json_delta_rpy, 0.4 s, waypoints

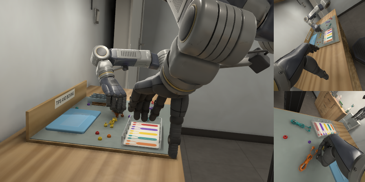R 512 -67 24, -2 3 -100, -68 73 3, 0, tips 17 40 105, 20 50 106, 7 43 66, -10 42 59, -22 41 53. L 349 393 145, 8 -18 -98, -40 89 -20, 96, tips 15 12 123, 21 -106 124, 4 -106 125, -13 -107 122, -28 -104 102. Base. Camera 352 852 313, 10 -97 -21, -99 -11 8

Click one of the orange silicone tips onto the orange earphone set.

{"right": {"position": {"x": 0.4, "y": -0.5, "z": 2.5}, "rotation": {"roll": -0.1, "pitch": 0.1, "yaw": -0.2}, "thumb": {"thumb_x": 1.0, "thumb_y": -5.9, "thumb_z": 1.1}, "index": {"index_x": -1.1, "index_y": 9.0, "index_z": 0.1}, "middle": {"middle_x": -1.0, "middle_y": 0.0, "middle_z": 4.0}, "ring": {"ring_x": 0.0, "ring_y": -1.4, "ring_z": 5.3}, "little": {"little_x": -0.1, "little_y": -0.7, "little_z": 2.5}}, "left": {"position": {"x": 1.1, "y": 0.0, "z": -0.2}, "rotation": {"roll": 0.1, "pitch": 0.1, "yaw": 0.0}}}
